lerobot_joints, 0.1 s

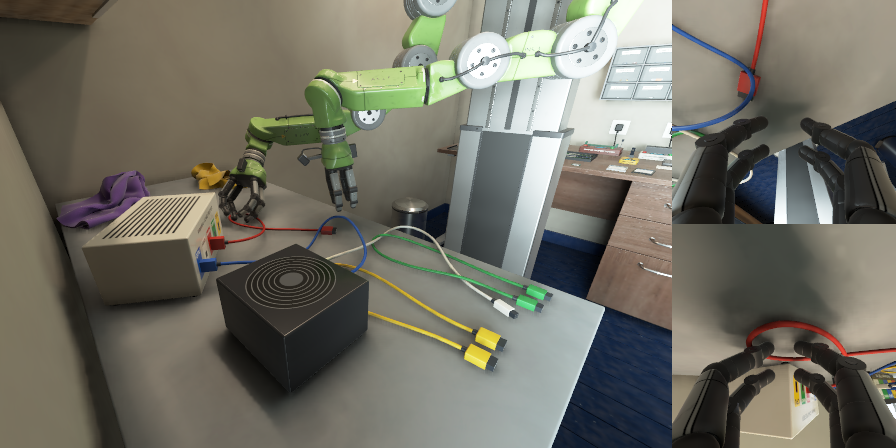R joints 38 10 28 49 70 -88 -142, 596 -388 26, 60 38 -70, -53 85 1, 21, tips 18 -18 146, 18 19 146, -18 19 147, -18 -19 147. L joints -50 23 49 15 41 -116 146, 403 -195 60, -11 8 -99, -53 -85 0, 35, tips 18 25 146, 18 -26 147, -18 -25 147, -18 25 146. Torso joints 747. Base. Camera 913 319 325, -62 -66 -41, -72 69 -2
{"right_j1.pos": 38.1, "right_j2.pos": 9.7, "right_j3.pos": 27.9, "right_j4.pos": 49.4, "right_j5.pos": 70.0, "right_j6.pos": -87.9, "right_j7.pos": -141.9, "right_grip.pos": 17, "right_thumb_x.pos": 18.1, "right_thumb_y.pos": -17.8, "right_thumb_z.pos": 146.3, "right_index_x.pos": 18.4, "right_index_y.pos": 19.0, "right_index_z.pos": 146.3, "right_middle_x.pos": -18.4, "right_middle_y.pos": 19.1, "right_middle_z.pos": 146.8, "right_ring_x.pos": -18.4, "right_ring_y.pos": -18.9, "right_ring_z.pos": 146.7, "left_j1.pos": -49.6, "left_j2.pos": 23.2, "left_j3.pos": 49.1, "left_j4.pos": 14.7, "left_j5.pos": 40.9, "left_j6.pos": -116.1, "left_j7.pos": 146.3, "left_grip.pos": 28, "left_thumb_x.pos": 18.0, "left_thumb_y.pos": 25.4, "left_thumb_z.pos": 146.4, "left_index_x.pos": 18.4, "left_index_y.pos": -25.7, "left_index_z.pos": 146.9, "left_middle_x.pos": -18.4, "left_middle_y.pos": -24.6, "left_middle_z.pos": 146.7, "left_ring_x.pos": -18.4, "left_ring_y.pos": 25.5, "left_ring_z.pos": 146.1, "t1.pos": 746.9, "forward.pos": 0.0, "left.pos": 0.0, "turn_left.pos": 0.0}

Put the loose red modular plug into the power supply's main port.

{"right_j1.pos": 38.2, "right_j2.pos": 10.6, "right_j3.pos": 27.2, "right_j4.pos": 48.6, "right_j5.pos": 69.7, "right_j6.pos": -87.4, "right_j7.pos": -142.6, "right_grip.pos": 16, "right_thumb_x.pos": 18.3, "right_thumb_y.pos": -19.9, "right_thumb_z.pos": 146.8, "right_index_x.pos": 18.4, "right_index_y.pos": 17.4, "right_index_z.pos": 146.1, "right_middle_x.pos": -18.4, "right_middle_y.pos": 19.7, "right_middle_z.pos": 146.9, "right_ring_x.pos": -18.4, "right_ring_y.pos": -18.7, "right_ring_z.pos": 146.7, "left_j1.pos": -49.6, "left_j2.pos": 23.6, "left_j3.pos": 48.8, "left_j4.pos": 14.5, "left_j5.pos": 40.9, "left_j6.pos": -116.1, "left_j7.pos": 146.3, "left_grip.pos": 28, "left_thumb_x.pos": 18.2, "left_thumb_y.pos": 25.6, "left_thumb_z.pos": 146.7, "left_index_x.pos": 18.4, "left_index_y.pos": -25.8, "left_index_z.pos": 147.0, "left_middle_x.pos": -18.4, "left_middle_y.pos": -25.0, "left_middle_z.pos": 146.8, "left_ring_x.pos": -18.4, "left_ring_y.pos": 25.6, "left_ring_z.pos": 146.1, "t1.pos": 746.6, "forward.pos": 0.1, "left.pos": 0.0, "turn_left.pos": 0.0}
